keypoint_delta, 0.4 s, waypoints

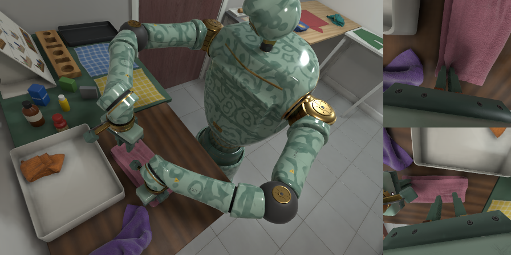R -91 568 341, 2 100 4, -85 0 53, 26. L 22 697 232, 2 100 4, 75 -4 66, 7. Base. Camera 716, 17 78 61, 98 -21 0

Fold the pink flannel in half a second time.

R500500500 L500501500497500497504499503 B500500500
